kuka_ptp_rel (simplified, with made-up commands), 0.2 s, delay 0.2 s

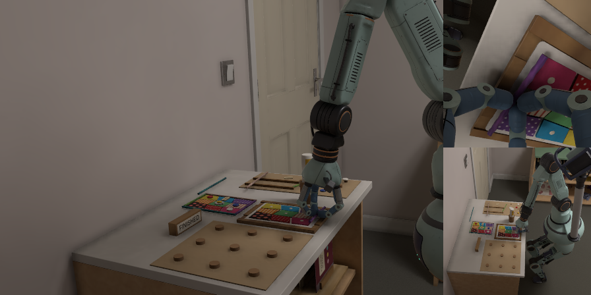R joints -21 8 145 -49 12 76, 277 91 816, 18 -3 -98, 97 -15 18, 4, tips 0 -13 133, 7 5 133, -7 5 133. Torso joints 194. Base. Camera 50 1199 1253, 38 -90 -22, -93 -37 -7

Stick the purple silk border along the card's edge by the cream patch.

GRIP(0.0)
